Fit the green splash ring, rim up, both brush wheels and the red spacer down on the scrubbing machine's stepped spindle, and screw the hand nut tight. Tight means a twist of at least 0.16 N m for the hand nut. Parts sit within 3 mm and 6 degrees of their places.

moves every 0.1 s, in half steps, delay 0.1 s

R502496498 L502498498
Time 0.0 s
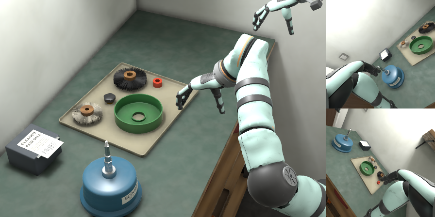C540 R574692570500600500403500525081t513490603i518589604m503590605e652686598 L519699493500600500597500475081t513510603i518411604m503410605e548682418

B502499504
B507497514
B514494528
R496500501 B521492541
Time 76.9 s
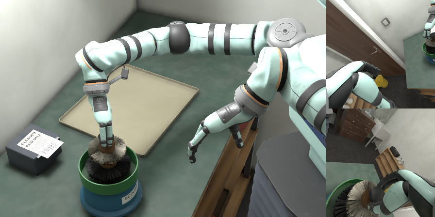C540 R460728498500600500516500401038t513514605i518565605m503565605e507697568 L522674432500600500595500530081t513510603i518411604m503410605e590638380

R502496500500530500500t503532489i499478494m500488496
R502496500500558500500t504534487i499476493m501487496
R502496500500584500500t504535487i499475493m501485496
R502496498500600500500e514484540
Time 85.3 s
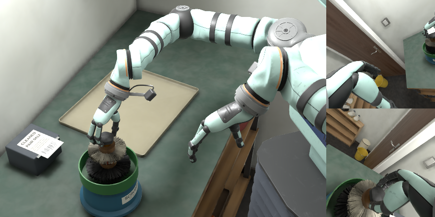C540 R460728497500600501421501438034t512517604i519563605m504564605e511691579 L522673432500600500595500530081t513510603i518411604m503410605e590638380

R500498500500608502500t504525493i498483496m500489497
R500498502500608502500t503524493i498484496
R500498502502608500500t503523494m500490498
R500498502502608500500
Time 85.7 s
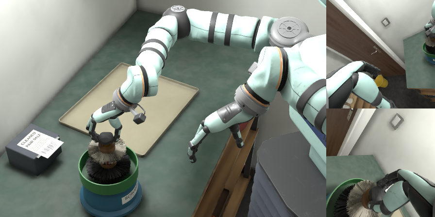C540 R460728497501600499403501526034t514516604i518563605m503563605e506682563 L522674432500600500595500530081t513510603i518411604m503410605e590638380

R500498502502596502500t501525493i499483496
R502498502504578501500t501523494i499485497m501491498
R503496504502550500500t501511498i500493499m500496499
Rt501500500i500501500m500500499
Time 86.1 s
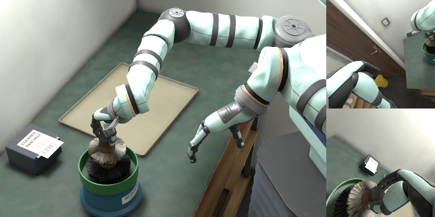C540 R459728497500600500432500573035t514516604i518563605m503563605e504676550 L522674432500600500595500530081t513510603i518411604m503410605e590638380

Rt500499500i500501500m500501500
Rt500499500i500502500m500502500
R502498502t500499500i500502500m500502500
Rt500497500i500504500m500504500
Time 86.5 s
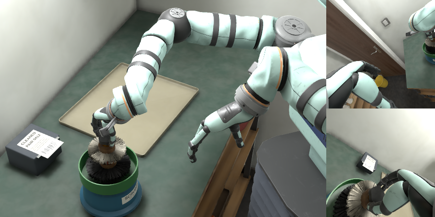C540 R459728497500600500435500576039t514513605i518565605m503565605e504675548 L522673432500600500595500530081t513510603i518411604m503410605e590638380

Rt499494500i499505500m500504500
Rt499496500i499503500
R504496501500488500500t499498500
R504496501500462500500t499501500
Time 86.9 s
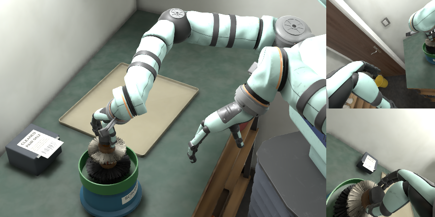C540 R459728497500600500434500575048t513508605i518569605m503569605e504675548 L522674432500600500595500530081t513510603i518411604m503410605e590638380

R504498501500434500500
R504498501500410500500
R504498501498396500500
R503498504498392500500
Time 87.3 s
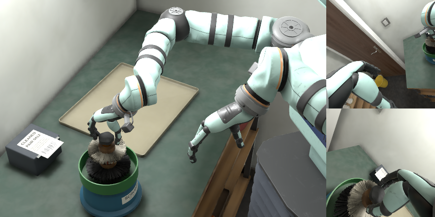C540 R460728497500600501404500528047t513509605i517569605m503569605e505681559 L522673432500600500595500530081t513510603i518411604m503410605e590638380

R503498504500392500500
R504496501500392500500
R502496502498392498500
R503498504498392498500
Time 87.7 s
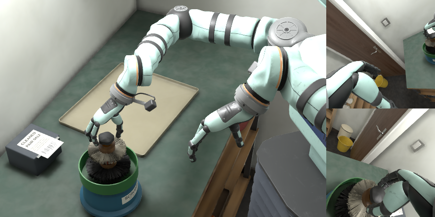C540 R460728497500600502414501448047t513510605i517569605m503569605e509689576 L522673432500600500595500530081t513510603i518411604m503410605e590638380

R503498504498394498500
R500496502498394498500
R500496500496400499500t500505500i500495500m500495500
R502498500496416499500
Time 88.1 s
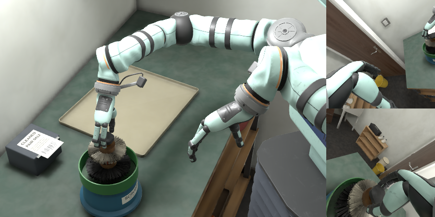C540 R460728498500600501479501402047t513510605i517569605m503569605e510694576 L522673432500600500595500530081t513510603i518411604m503410605e590638380

R504496499498440500500i500495500m500495500
R504496499500470500500t500504500i501500500m501500500
R504496501502490500500t500504500i500501500
Rt500511498i500492499m500496499
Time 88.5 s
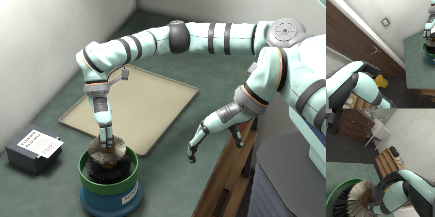C540 R460728498500600500516500401039t513514605i518566605m503566605e508696568 L521674432500600500595500530081t513510603i518411604m503410605e590638380

R504496499500514500500t502524493i499482496m500490497
R502498500500542500500t503535487i499475493m500485496
R502498500500570500500t503532488i499478494m500487496
R502496500500592502500t502525492i499483496m501490497
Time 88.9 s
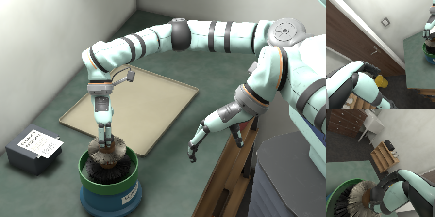C540 R460728498500600501494501400034t513517604i518563605m503564605e508696571 L522673432500600500595500530081t513510603i518411604m503410605e590638380

R500498500500604502500t502529490i499481495m501489497
R500498500500608500500t503531489i499479494m501488497
R500498500500608500500
R500498500500608500500t502530490i499480495
